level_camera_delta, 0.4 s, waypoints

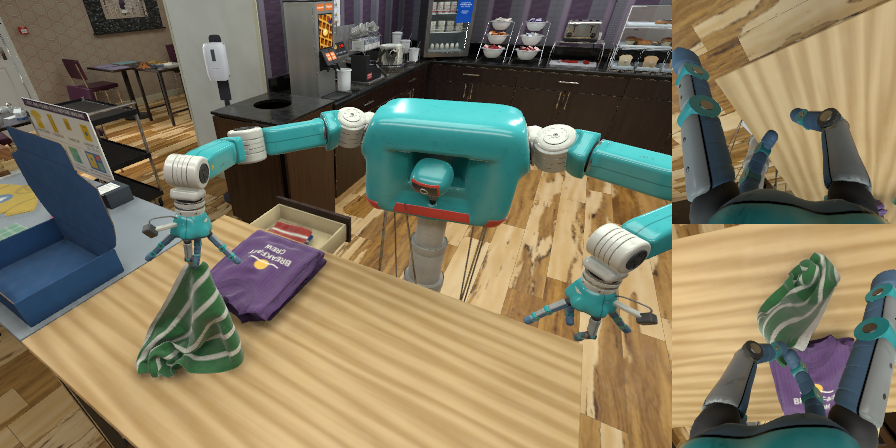R -332 509 621, -11 98 -19, -9 18 98, 0, tips 0 -4 121, 96 0 108, 0 9 122, -95 0 110. L 489 606 503, 0 100 1, -13 1 -99, 24, tips 0 19 123, 95 0 110, 0 -19 123, -96 0 108. Base. Camera 1590, -1 55 84, 100 2 0

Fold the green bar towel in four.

R525437485494492506500t500505498i500500501m500490495r498500499 L500500500500500500501t500500500i502500498m500500500r500500500 B499500500
